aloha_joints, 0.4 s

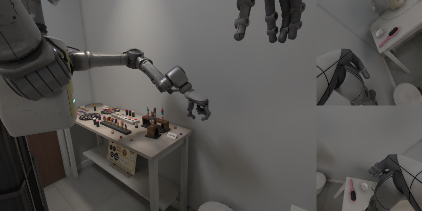R joints 26 126 -6 120 111 -58 34, 500 -454 1338, 0 0 -100, 100 0 0, 104, tips 9 -10 133, 25 112 135, 7 113 135, -11 113 131. L joints 88 33 -93 103 51 -46 49, 651 -89 1012, 14 9 -99, -57 82 0, 16, tips 16 -28 122, 18 -73 123, 7 -47 80, -11 -43 71. Torso joints 785. Base. Camera 169 -697 1298, 39 88 -27, 91 -42 -2
[1.530, 0.576, -1.630, 1.794, 0.885, -0.806, 0.853, 0.15, 0.016, -0.028, 0.122, 0.018, -0.073, 0.123, 0.007, -0.047, 0.080, -0.011, -0.043, 0.071, 0.447, 2.196, -0.102, 2.102, 1.935, -1.021, 0.592, 1.00, 0.009, -0.010, 0.133, 0.025, 0.112, 0.135, 0.007, 0.113, 0.135, -0.011, 0.113, 0.131, 0.785, 0.000, 0.000, 0.000]

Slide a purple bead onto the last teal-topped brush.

[1.487, 0.595, -1.608, 1.815, 0.819, -0.902, 1.008, 0.11, 0.016, -0.032, 0.121, 0.018, -0.070, 0.122, 0.007, -0.047, 0.077, -0.011, -0.044, 0.069, 0.446, 2.196, -0.101, 2.102, 1.935, -1.021, 0.592, 1.00, 0.009, -0.010, 0.133, 0.025, 0.112, 0.135, 0.007, 0.113, 0.135, -0.011, 0.113, 0.131, 0.785, 0.000, 0.000, 0.000]
